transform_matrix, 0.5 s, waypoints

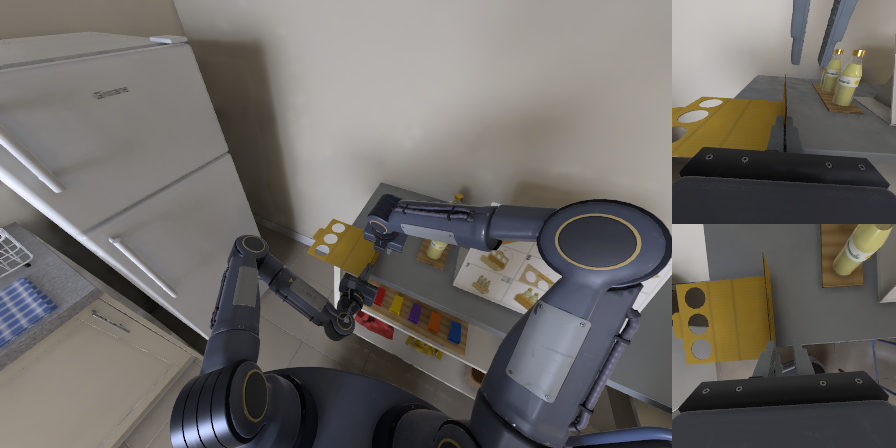R 509 -56 147, 32 -11 -94, -31 -95 0, 24. L 487 -21 58, 95 -30 -12, -31 -95 -2, 1. Camera 53 14 703, 69 13 -72, 18 -98 0
right matrix: 0.895 -0.307 0.323 0.509 -0.288 -0.952 -0.106 -0.056 0.340 0.002 -0.940 0.147; gripper: 0.024
left matrix: 0.105 -0.306 0.946 0.487 -0.052 -0.952 -0.303 -0.021 0.993 -0.017 -0.115 0.058; gripper: 0.001

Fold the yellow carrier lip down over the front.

right matrix: 0.895 -0.307 0.324 0.509 -0.288 -0.952 -0.105 -0.056 0.340 0.001 -0.940 0.148
left matrix: 0.102 -0.305 0.947 0.487 -0.067 -0.952 -0.300 -0.022 0.993 -0.033 -0.117 0.059; gripper: 0.020
